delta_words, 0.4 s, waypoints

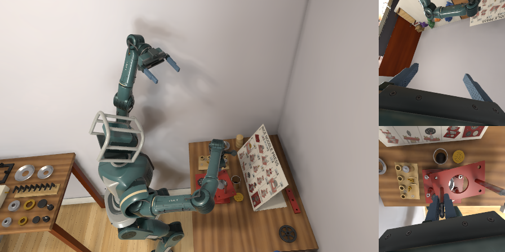R 38 1213 781, 0 100 1, 25 1 -97, 13. L -158 617 866, 63 39 -68, 70 10 70, 110. Base. Camera 2212, -8 73 67, 99 10 0

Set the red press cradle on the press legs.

R left 15 down 6 away 50 cw 12 tipright 1 close 13 L left 1 B500500500
